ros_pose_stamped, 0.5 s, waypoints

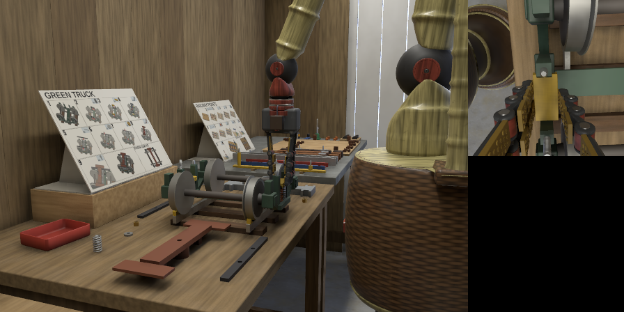R 373 -4 125, 0 0 -100, 100 0 0, 28. Base. Camera 62 1103 364, 37 -92 -16, -93 -37 -1
pose: {position: {x: 0.3725, y: -0.0039, z: 0.1249}, orientation: {x: 0.708, y: 0.707, z: 0.000, w: 0.002}}
gripper: {position: 0.0281}
base: {forward: 0.0000, left: 0.0000, turn_left: 0.000}

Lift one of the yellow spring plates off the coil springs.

pose: {position: {x: 0.3764, y: -0.0047, z: 0.1966}, orientation: {x: 0.708, y: 0.707, z: -0.001, w: 0.001}}
gripper: {position: 0.0196}
base: {forward: 0.0000, left: -0.0001, turn_left: 0.000}
